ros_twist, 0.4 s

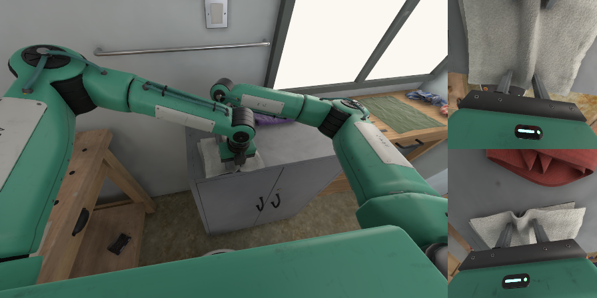R 581 -76 919, -12 -1 -99, 9 -100 -1, 44. L 448 -95 918, 12 1 -99, 8 -100 0, 44. Base. Head -8 48. Camera 132 -11 1369, 66 -9 -74, -14 -99 0

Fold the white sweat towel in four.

right_twist: {linear: {x: 0.000, y: 0.000, z: 0.000}, angular: {x: 0.00, y: 0.00, z: 0.00}}
right_gripper: {position: 0.037}
left_twist: {linear: {x: -0.002, y: 0.000, z: 0.000}, angular: {x: 0.00, y: 0.00, z: 0.00}}
left_gripper: {position: 0.037}
cmd_vel: {linear: {x: 0.000, y: 0.000}, angular: {z: 0.000}}
head: {pan: 0.00, tilt: 0.00}
